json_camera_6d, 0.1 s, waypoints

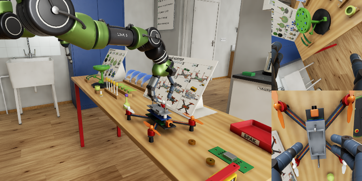R 107 24 746, 0 96 28, -90 12 -41, 54, tips 0 -36 146, 12 35 146, -12 35 147. L -389 -248 1177, 22 48 85, -21 87 -44, 126, tips 0 75 145, 12 -74 147, -12 -74 147. Base. Camera 1148, -1 -96 -27
{"right": {"position": [0.107, 0.024, 0.746], "rotation": [0.429, 0.251, -0.868, -0.903, 0.124, -0.411], "gripper": 0.054, "thumb": [0.000, -0.036, 0.146], "index": [0.012, 0.035, 0.146], "middle": [-0.012, 0.035, 0.147]}, "left": {"position": [-0.389, -0.248, 1.177], "rotation": [0.954, 0.079, -0.288, -0.206, 0.873, -0.442], "gripper": 0.126, "thumb": [0.000, 0.075, 0.145], "index": [0.012, -0.074, 0.147], "middle": [-0.012, -0.074, 0.147]}, "base": [0.000, 0.000, 0.000]}

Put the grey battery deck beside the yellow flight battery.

{"right": {"position": [0.108, 0.055, 0.755], "rotation": [0.429, 0.251, -0.868, -0.903, 0.125, -0.410], "gripper": 0.054, "thumb": [0.000, -0.036, 0.146], "index": [0.012, 0.035, 0.146], "middle": [-0.012, 0.035, 0.147]}, "left": {"position": [-0.389, -0.248, 1.176], "rotation": [0.954, 0.082, -0.287, -0.208, 0.873, -0.442], "gripper": 0.126, "thumb": [0.000, 0.075, 0.145], "index": [0.012, -0.074, 0.147], "middle": [-0.012, -0.074, 0.147]}, "base": [0.000, 0.000, 0.000]}
